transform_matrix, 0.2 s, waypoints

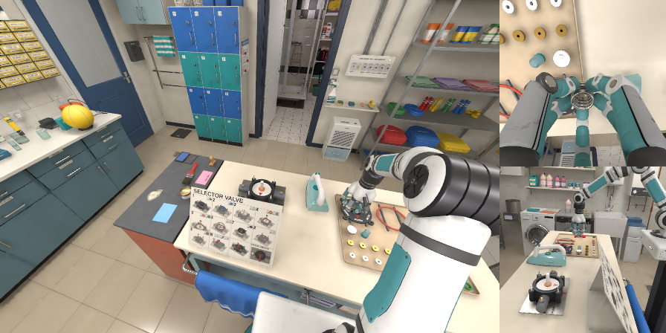R 602 -124 196, -1 0 -100, 87 50 -1, 25, tips 0 -21 147, 19 -6 147, 12 16 147, -13 17 147, -20 -7 147. Base. Head 15 41. Camera 24 208 861, 72 20 -66, 26 -97 0
matrix: -0.501 0.865 -0.007 0.602 0.865 0.501 -0.003 -0.124 0.001 -0.007 -1.000 0.196; gripper: 0.025; thumb: 0.000 -0.021 0.147; index: 0.019 -0.006 0.147; middle: 0.012 0.016 0.147; ring: -0.013 0.017 0.147; little: -0.020 -0.007 0.147
base: 0.000 0.000 0.000
head: 0.263 0.722

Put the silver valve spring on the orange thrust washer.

matrix: -0.502 0.865 -0.006 0.617 0.865 0.502 0.003 -0.070 0.006 -0.004 -1.000 0.199; gripper: 0.010; thumb: 0.000 -0.009 0.141; index: 0.002 0.000 0.138; middle: 0.000 0.002 0.137; ring: -0.001 0.002 0.138; little: -0.005 -0.002 0.138
